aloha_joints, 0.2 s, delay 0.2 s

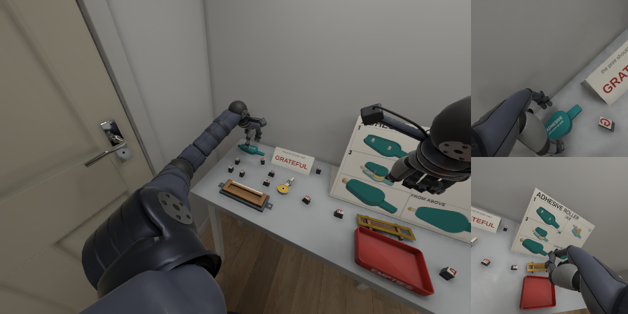R joints 104 11 -80 99 -112 98 -95, 506 52 1026, 0 0 -100, 100 0 0, 0, tips 33 78 94, 28 106 124, 5 40 64, -10 37 59, -22 38 54. L joints 30 54 0 83 45 -80 8, 569 558 857, 0 0 -100, -96 -28 0, 71, tips 15 -3 124, 24 -88 125, 6 -90 125, -10 -40 66, -22 -39 60. Torso joints 582. Camera 101 69 1306, 47 63 -63, 80 -60 0
[0.529, 0.948, 0.006, 1.445, 0.788, -1.389, 0.147, 0.74, 0.015, -0.003, 0.124, 0.024, -0.088, 0.125, 0.006, -0.090, 0.125, -0.010, -0.040, 0.066, -0.022, -0.039, 0.060, 1.813, 0.192, -1.403, 1.735, -1.951, 1.713, -1.659, 0.00, 0.033, 0.078, 0.094, 0.028, 0.106, 0.124, 0.005, 0.040, 0.064, -0.010, 0.037, 0.059, -0.022, 0.038, 0.054, 0.582]

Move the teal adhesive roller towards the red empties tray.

[0.505, 0.926, -0.001, 1.421, 0.771, -1.340, 0.140, 0.68, 0.015, -0.006, 0.124, 0.024, -0.086, 0.125, 0.006, -0.087, 0.125, -0.010, -0.040, 0.066, -0.021, -0.039, 0.059, 1.813, 0.192, -1.403, 1.735, -1.951, 1.713, -1.659, 0.00, 0.033, 0.078, 0.094, 0.029, 0.110, 0.122, 0.005, 0.040, 0.064, -0.010, 0.038, 0.059, -0.022, 0.038, 0.055, 0.582]
